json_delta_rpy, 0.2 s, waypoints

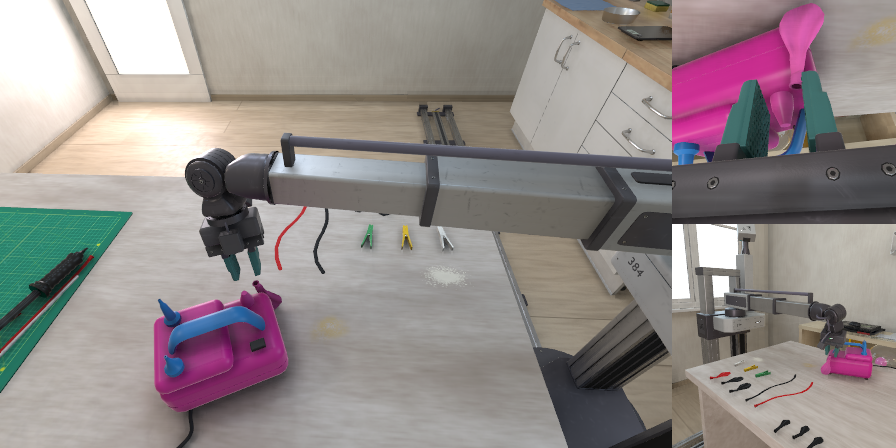R 832 -26 125, -16 29 -94, -96 -28 8, 28. Base. Camera 631 351 617, 6 -71 -70, -100 -6 -2

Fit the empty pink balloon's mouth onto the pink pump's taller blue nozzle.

{"arm": {"position": {"x": -9.7, "y": 7.2, "z": -2.8}, "rotation": {"roll": -4.0, "pitch": -0.3, "yaw": 3.5}}}
